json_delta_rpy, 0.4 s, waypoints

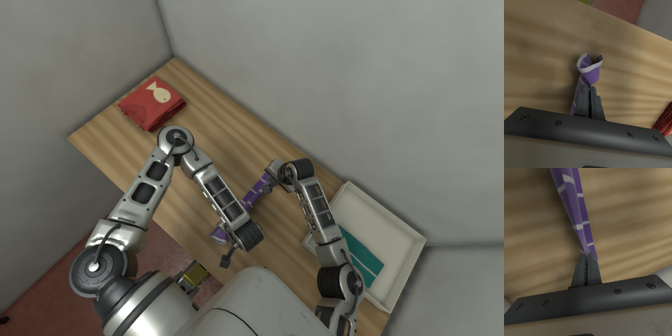R 495 116 879, -1 28 -96, 1 96 28, 2. L 267 117 881, -4 28 -96, 1 96 28, 2. Base. Camera 224 61 1653, 31 16 -94, 63 -77 8

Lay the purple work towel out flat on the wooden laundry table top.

{"right": {"position": {"x": -0.7, "y": -55.3, "z": -44.7}, "rotation": {"roll": 7.1, "pitch": 0.0, "yaw": 0.2}, "grip": 0.03}, "left": {"position": {"x": -0.4, "y": -55.9, "z": -45.1}, "rotation": {"roll": 6.9, "pitch": -1.1, "yaw": -0.4}, "grip": 0.03}}
